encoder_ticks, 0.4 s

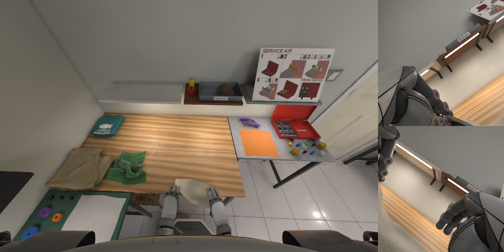R joints -2 37 -84 90 -90 -73 126, 303 -114 61, 69 11 -72, 71 11 70, 56, tips 13 15 134, 25 87 135, 7 87 135, -11 87 131. L joints -1 29 -82 88 -92 -76 122, 334 66 88, 76 -7 -65, -64 5 -76, 0, tips 17 -42 134, 26 -54 136, 6 -52 136, -11 -51 132. Torso joints 920. Base. Head 0 48. Camera 130 -1 837, 67 0 -74, 0 -100 0
2020,2470,1092,3074,1019,1221,3484,56,13,15,134,25,87,135,7,87,135,-11,87,131,2032,2380,1119,3050,1006,1181,3431,0,17,-42,134,26,-54,136,6,-52,136,-11,-51,132,920,0,0,2048,2047,2595

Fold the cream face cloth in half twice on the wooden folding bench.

2044,2486,1117,3122,1101,1287,3428,56,13,15,134,25,87,135,6,87,135,-11,88,131,2032,2381,1119,3050,1007,1182,3430,0,23,-86,109,18,-28,122,6,-38,127,-11,-52,132,920,0,0,2048,2047,2595
